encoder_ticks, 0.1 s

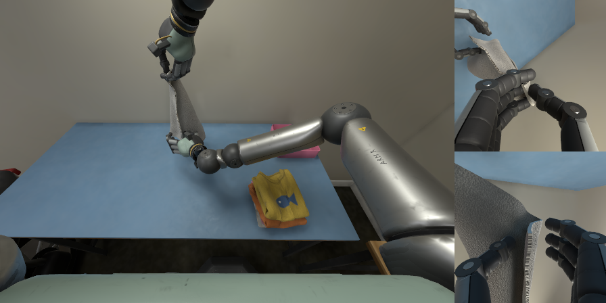R joints 89 11 -116 106 10 -54 7, 591 196 170, 75 61 -26, -63 78 0, 41, tips 0 -30 145, 23 29 147, 0 29 146, -23 29 147. L joints 148 -8 -144 77 -79 38 24, 624 181 412, 32 53 -78, 39 68 62, 0, tips 0 6 143, 23 -3 144, 0 -12 148, -23 -5 144. Torso joints 656. Base. Head 0 49. Camera 133 0 600, 66 0 -75, 0 -100 0
3061,2176,731,3250,2163,1433,2130,41,0,-30,145,23,29,147,0,29,146,-23,29,147,3737,1961,410,2926,1145,2479,2319,0,0,6,143,23,-3,144,0,-12,148,-23,-5,144,656,0,0,2048,2049,2602

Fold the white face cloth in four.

3062,2178,727,3255,2170,1430,2127,39,0,-30,146,23,28,147,0,28,146,-23,27,147,3737,1961,410,2926,1145,2479,2320,0,0,-4,138,23,-3,144,0,0,143,-23,-3,144,656,0,0,2048,2051,2602
